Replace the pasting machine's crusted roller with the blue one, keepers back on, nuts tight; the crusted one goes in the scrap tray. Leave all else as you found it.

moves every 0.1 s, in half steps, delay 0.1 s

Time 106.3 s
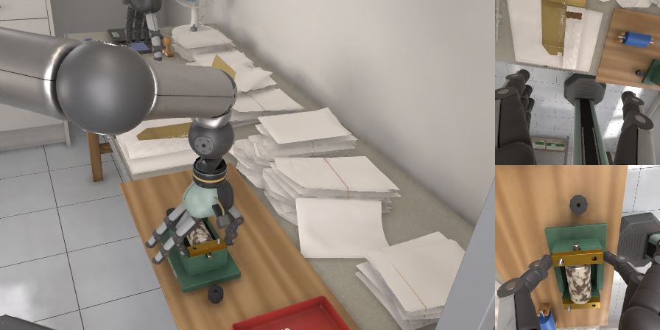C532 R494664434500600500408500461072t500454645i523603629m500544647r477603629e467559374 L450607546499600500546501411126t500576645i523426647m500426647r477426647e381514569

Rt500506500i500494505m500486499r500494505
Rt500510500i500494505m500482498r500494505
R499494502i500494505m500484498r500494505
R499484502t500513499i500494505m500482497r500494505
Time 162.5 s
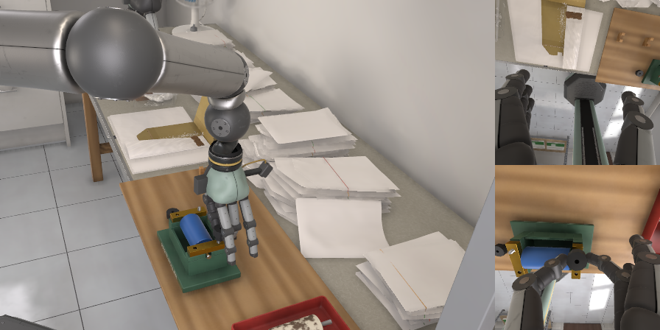C532 R501657437500600500551500414023t500478644i523579645m500518646r477577645e469552380 L450607546499600500546501411126t500576645i523426647m500426647r477426647e381515569

R490500501
R491500498
R493502496
R496502495
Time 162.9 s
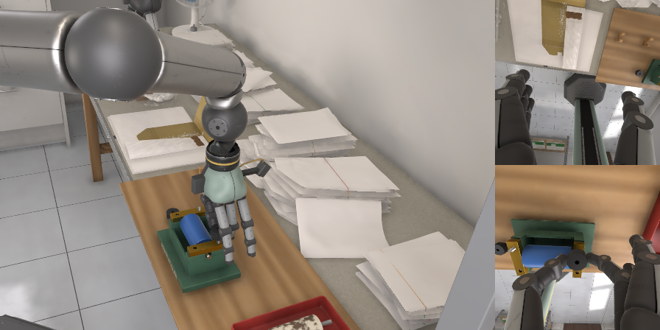C532 R500657437500600500551500414022t500478644i523579645m500519646r477577645e469552379 L450607546500600500546501411126t500576645i523426647m500426647r477426647e381515569

R500502492
R502502491
R503502495
R504498501
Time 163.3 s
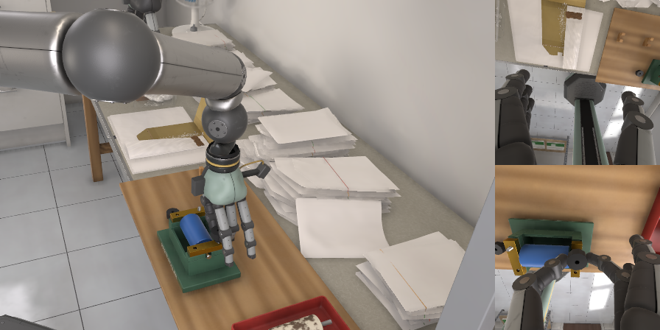C532 R500658436500600500551500414022t500478644i523579645m500519646r477577645e469552378 L450607546500600500546501411126t500576645i523426647m500426647r477426647e381515569

R505496503
R504496505
R502496508
R499496504
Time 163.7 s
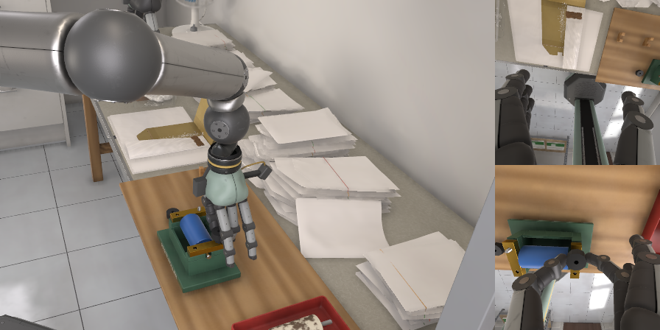C532 R500658436499600500551500414023t500477645i523579645m500518646r477577645e469553379 L450607546500600500546501411126t500576645i523426647m500426647r477426647e381515569

R497496503
hold
hold
hold
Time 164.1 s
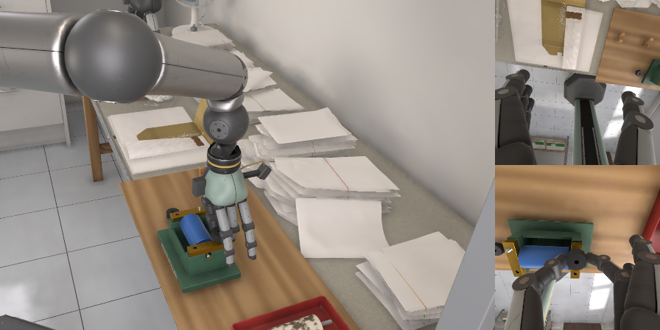C532 R500658436500600500551500414023t500478645i523579645m500518646r477577645e469553379 L450607546499600500546501411126t500576645i523426647m500426647r477426647e381515569

R496496501
R496498501
hold
R496500501
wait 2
R498500501500532500500
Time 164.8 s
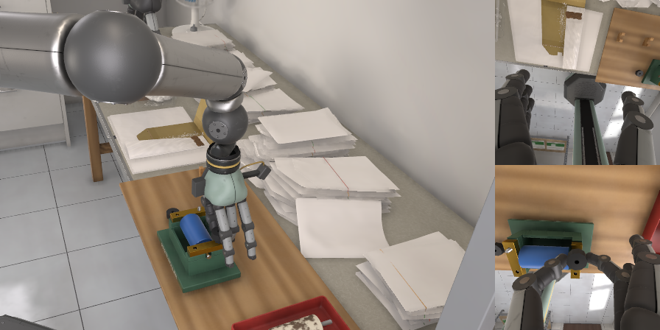C532 R500658436500600500551500414022t500478644i523579645m500518646r477577645e469553379 L450607546500600500546501411126t500576645i523426647m500426647r477426647e381515569

R498500501500568500500
R496500501499592498500
R497498503499606498500
R499500502499610498500e502510501
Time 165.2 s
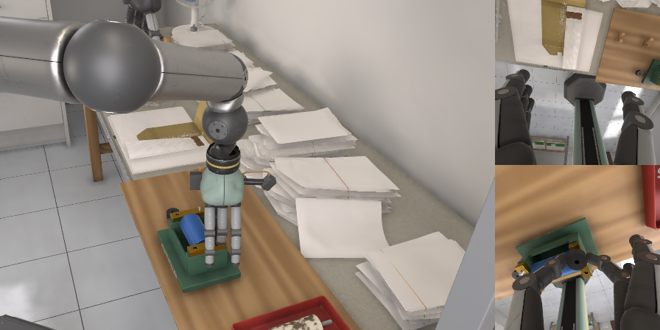C532 R500658436500600500490500401022t500478644i523579645m500518646r477577645e469556377 L450607546500600500546501411126t500576645i523426647m500426647r477426647e381515569

R499500502499614498500
R497498503499612498500
R499498502499612498500
R499500502500612500500
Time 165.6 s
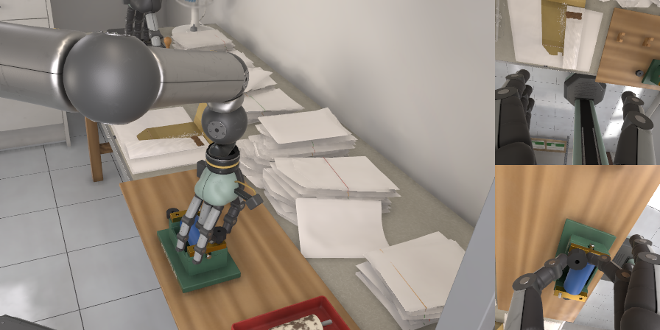C532 R500658436500600500425500434022t500478644i523579645m500519646r477577645e469558377 L450607546500600500546501411126t500576645i523426647m500426647r477426647e381514569

R499500502499614498500e502510506
R499498502499612498500e502494508
R499498502499612498500
R499500502499612498500e502504501
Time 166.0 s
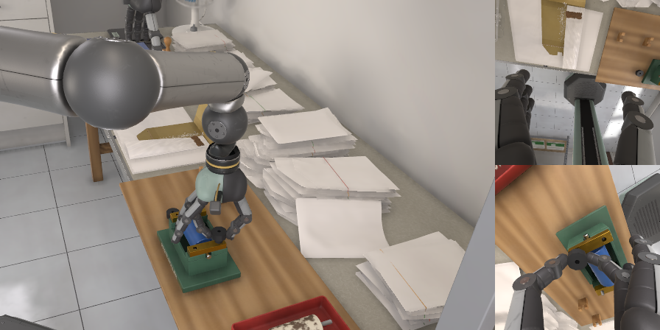C532 R500658436500600500401500514022t500479644i523579645m500519646r477577645e468559377 L450607546499600500546501411126t500576645i523426647m500426647r477426647e381515569

R499498502499612498500e502498508
R501498502499612498500e503496510
R501498502499610498500
R501498502499610498500e502506506
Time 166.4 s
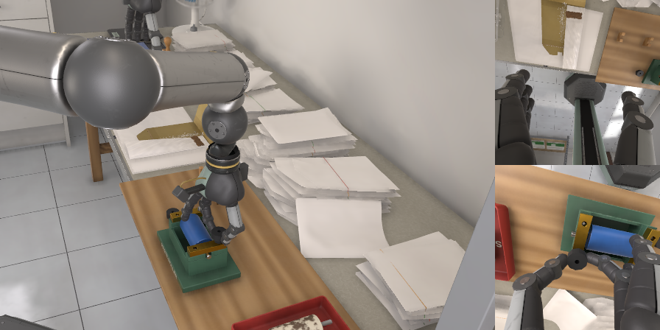C532 R500658436500600500444500583022t500478644i523579645m500519646r477577645e468559377 L450607546499600500546501411126t500576645i523426647m500426647r477426647e381515569

R500498500499614498500e502492508
R500498500499614498500
R498498501499612498500
R498498501499610498500e502496506
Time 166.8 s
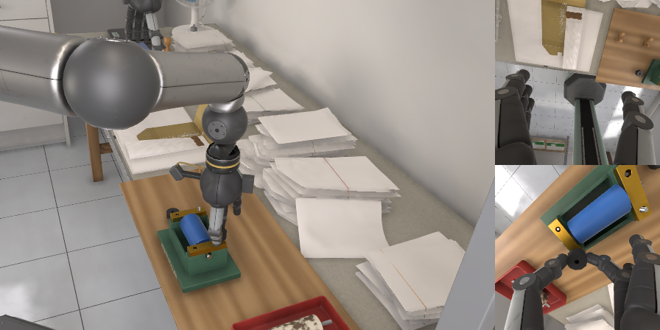C532 R500658437500600500526500597022t500478644i523579645m500518646r477577645e468559376 L450607546500600500546501411126t500576645i523426647m500426647r477426647e381515569

R498500501498610499500t500508498m500489497
R498498501498600501500t500503499m500496499e504500505
R498498501500574500500t500499500m500501500
R498500501500514500500
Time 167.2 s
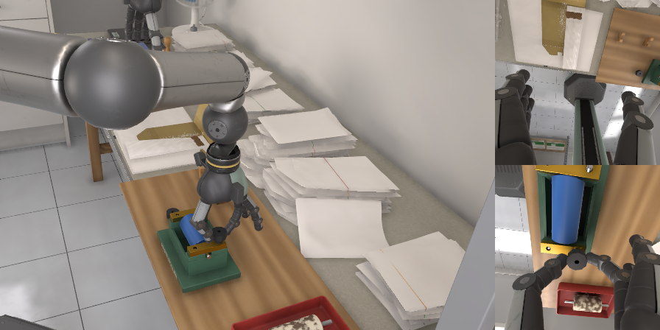C532 R500658437500600500586500551024t500477645i523579645m500519646r477577645e469559377 L450607546499600500546501411126t500576645i523426647m500426647r477426647e381515569

R498500501500450500500m500501500
R498498501500412500500t500499500m500501500e503488510
R498496501500394500500t500497500m500503500
R498496501500390500500t500496500m500504500
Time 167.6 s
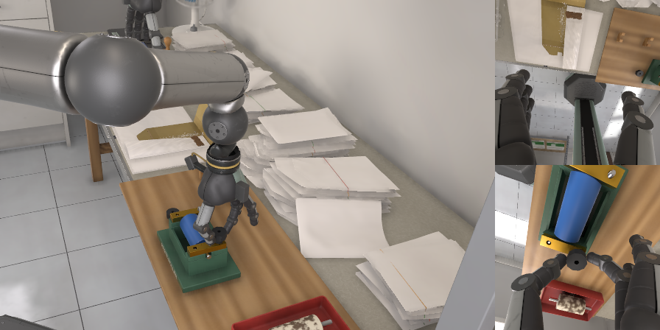C532 R500659437500600500558500581028t500475645i523579645m500521647r477577645e469558377 L450607546499600500546501411126t500576645i523426647m500426647r477426647e380515569

R496498501501388502500e503486512
R496498499501388502500t500499500i500512493m500503500r500512493
R498498501500390500500i500514492r500518489
R498498501500390500500i500514492r500519488e503482512
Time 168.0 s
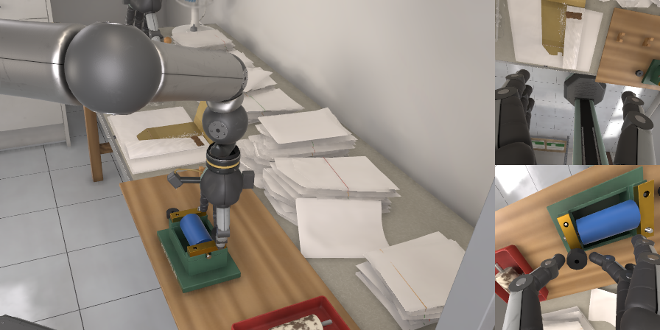C532 R500658437500600500478500598035t500473645i523585642m500525647r477583642e469555378 L450607546499600500546501411126t500576645i523426647m500426647r477426647e380515569

R498498499501386502500i500512491r500514490
R498496501501386502500i500509493r500509494
R498498501501390502500i500507494r500505496
R498498501502390499500e502498506
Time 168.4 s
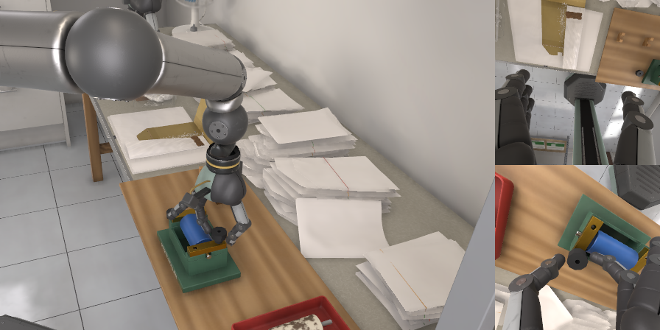C532 R500658437499600500411500546035t500473645i523599632m500526647r477601631e469552379 L450607546499600500546501411126t500576645i523426647m500426647r477426647e381515569

R498498501502390499500i500503498r500501499
R496498499500390500500e502500506
R498498501500388500500e502508501
R498498501501386502500
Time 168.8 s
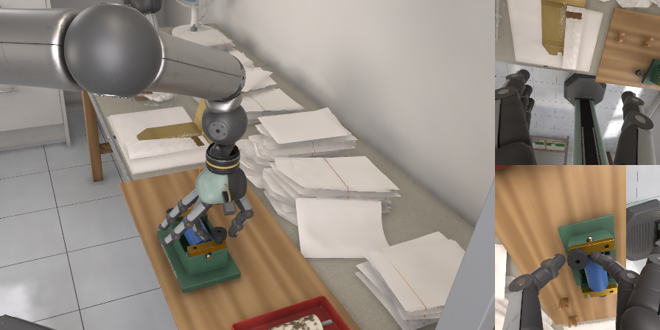C532 R500658437500600500411500455035t500473645i523602630m500526647r477602629e469552379 L450607546499600500546501411126t500576645i523426647m500426647r477426647e381515569

R498498501501388502500e504504505
R498498501500390500500i500502498
R496498501500388500500t500502500i500502498m500498500
R496498501501388502500t500505500m500495500e502502506
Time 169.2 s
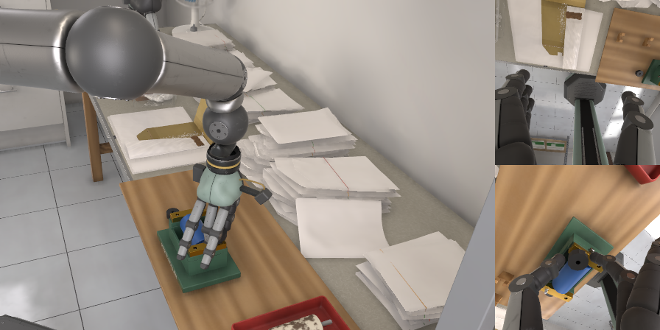C532 R500659436500600500466500406035t500473645i523601631m500526647r477602629e469552379 L450607546499600500546501411126t500576645i523426647m500426647r477426647e381514569

R498496501501392502500
R498498499500402500500t500505500i500502498m500495500
R498496501502426499500t500505500m500498500
R496498501500486500500t500503499i500501499m500494498r500499501
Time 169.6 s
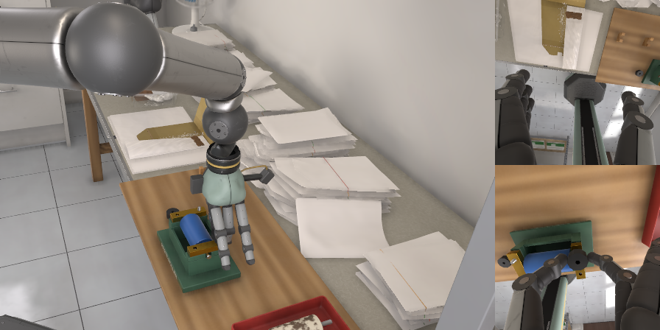C532 R500658437500600500541500409026t500477645i523600631m500521647r477602629e469551380 L450607546499600500546501411126t500576645i523426647m500426647r477426647e380515569

R498498501500550500500t500506498i500499501m500489496r500495504
R498498501499588498500t500509496i500495504m500484494r500494505
R498498501499606498500i500493505r500494505
R496498501499610498500t500510497i500493505m500484495r500494505
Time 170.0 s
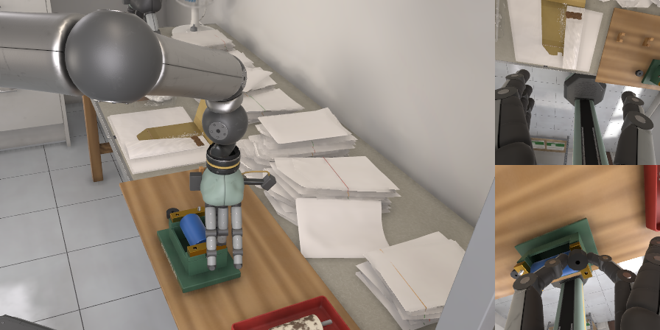C532 R500659437500600500501500400023t500479644i523597634m500520646r477598633e469553379 L450607546499600500546501411126t500576645i523426647m500426647r477426647e381515569

R496496501499612498500i500493505r500493505e502514499
R496496501500612500500i500493504r500493505e502500508
R497498503500612500500i500493504r500493504
R497496503499610498500i500494503r500493504
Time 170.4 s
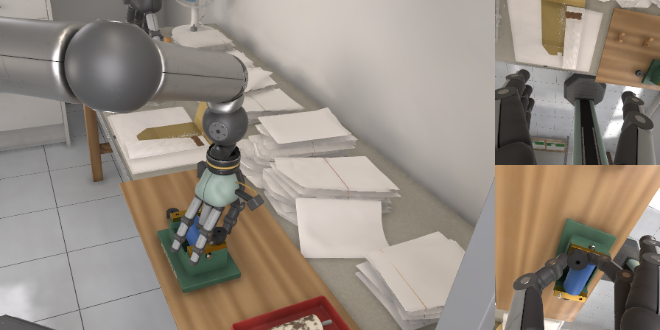C532 R500659436500600500426500433023t500479645i523587640m500520646r477590639e469555378 L450607546499600500546501411126t500576645i523426647m500426647r477426647e381515569

R499498502499610498500i500494503m500484494r500493504
R497498503499612498500i500494503r500493504e502510501
R497496503499610498500
R499498502499612498500i500496502r500496502
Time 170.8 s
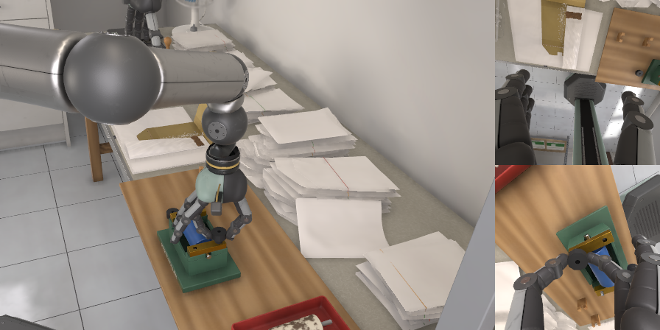C532 R500658436500600500401500511023t500479645i523581644m500519646r477582644e469558377 L450606546500600500546501411126t500576645i523426647m500426647r477426647e381515569

R499498502500614500500
R499498502500610500500e502504506
R499498502499610498500e503492510
R499496502499612498500e502492508
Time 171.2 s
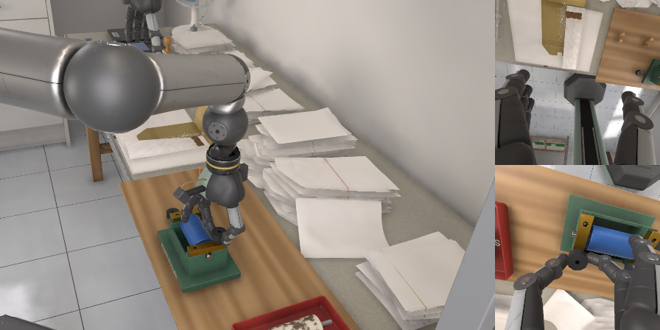C532 R500659436500600500453500588023t500479645i523578645m500519646r477579645e468559377 L450607546499600500546501411126t500576645i523426647m500426647r477426647e381515569

R499498502499610498500
R499498502499612498500e502508506
R499498502499612498500e503496510
R499498502499612498500
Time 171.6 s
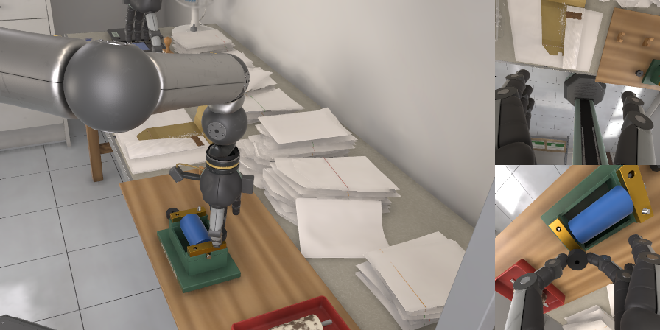C532 R500659436500600500524500597023t500478645i523578645m500519646r477579645e468560376 L450607546499600500546501411126t500576645i523426647m500426647r477426647e381515569

R498496501499610498500t500508497m500489496r500499500e501506504
R498498501500598500500t500503499m500496499
R498498501500580500500t500500499m500501500r500501500e503490510
R498496501499548498500t500499500r500501500
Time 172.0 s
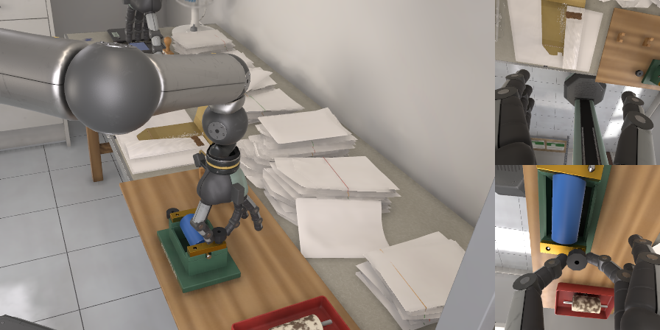C532 R500659437500600500585500553024t500477645i523578645m500519646r477578645e468560376 L450607546499600500546501411126t500576645i523426647m500426647r477426647e381515569

Rm500501500
R498498501500502500500m500501500
Rt500498500m500503500
Rt500496500i500508496m500505500r500508496
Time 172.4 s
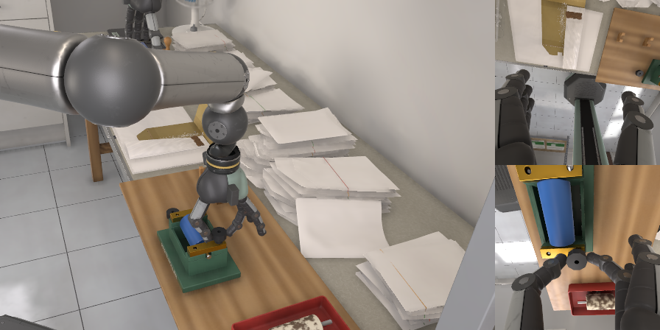C532 R500659437500600500591500540028t500476645i523578645m500521646r477579645e469558377 L450607546499600500546501411126t500576645i523426647m500426647r477426647e381515569

R496498501500494500500t500495499i500514492r500513492
R496498501500466500500t500497499i500516491r500517489
R496498501500436500500t500499500i500513491r500515489e503488510
R498498501500410500500i500511491r500510492
